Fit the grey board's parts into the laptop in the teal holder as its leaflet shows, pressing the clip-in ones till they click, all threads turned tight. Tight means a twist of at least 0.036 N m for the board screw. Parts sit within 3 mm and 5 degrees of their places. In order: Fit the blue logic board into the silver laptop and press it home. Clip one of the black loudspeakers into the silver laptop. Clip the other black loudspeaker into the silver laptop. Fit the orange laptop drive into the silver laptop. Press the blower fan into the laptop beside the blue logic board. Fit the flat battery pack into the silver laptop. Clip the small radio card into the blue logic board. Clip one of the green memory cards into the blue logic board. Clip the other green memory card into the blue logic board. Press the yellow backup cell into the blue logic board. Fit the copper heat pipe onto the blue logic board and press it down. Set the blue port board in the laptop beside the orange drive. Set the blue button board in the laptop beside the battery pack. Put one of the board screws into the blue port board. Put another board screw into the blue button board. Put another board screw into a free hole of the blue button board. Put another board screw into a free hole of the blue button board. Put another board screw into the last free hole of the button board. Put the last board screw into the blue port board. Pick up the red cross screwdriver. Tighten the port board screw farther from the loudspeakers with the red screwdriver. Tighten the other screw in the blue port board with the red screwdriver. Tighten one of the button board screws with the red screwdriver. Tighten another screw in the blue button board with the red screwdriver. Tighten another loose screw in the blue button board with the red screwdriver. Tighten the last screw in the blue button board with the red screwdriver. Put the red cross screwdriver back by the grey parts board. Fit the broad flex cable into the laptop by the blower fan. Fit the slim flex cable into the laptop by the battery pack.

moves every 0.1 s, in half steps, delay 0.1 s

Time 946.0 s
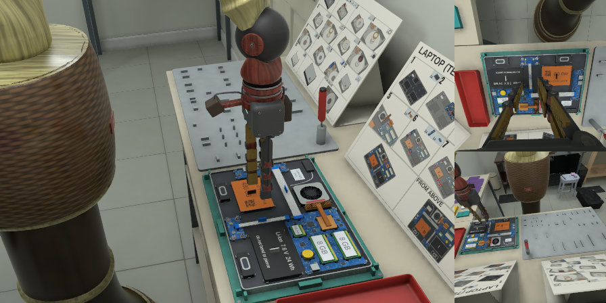C534 R510639434499600500478500598040e458482458

R499440501501500501540
R497460503501500501540
R497472503500500500540
R499484501500500500534
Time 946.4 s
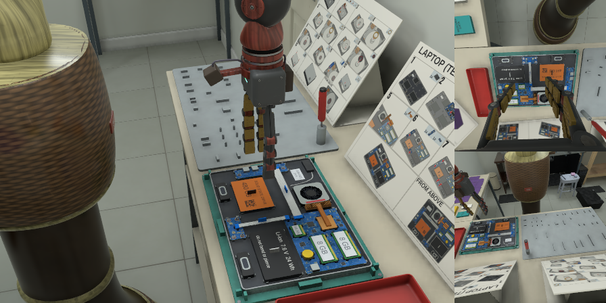C534 R511627434498600500478500598076e452474460

R499490501
hold
hold
hold
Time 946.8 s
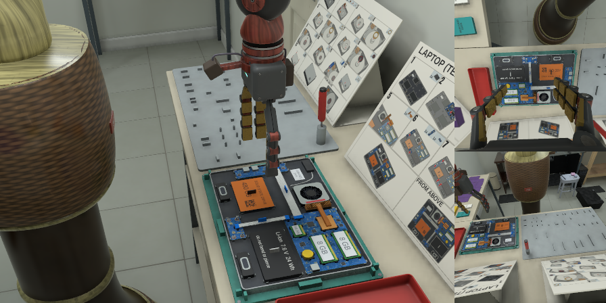C534 R511625434498600500478500598110e451473461

hold
hold
hold
hold
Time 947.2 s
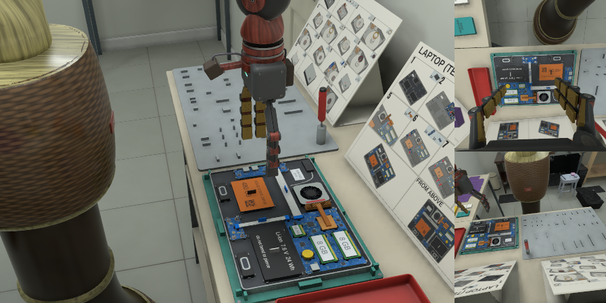C534 R511625434498600500478500598110e451473461

hold
hold
hold
hold
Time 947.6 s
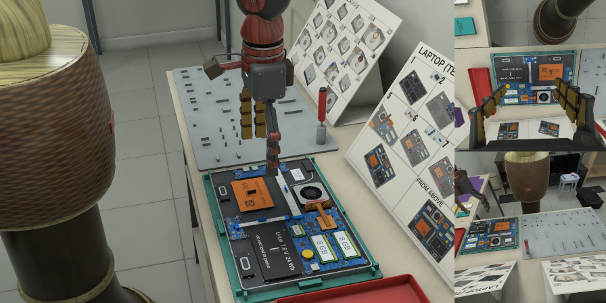C534 R511625434498600500478500598110e451473461

done
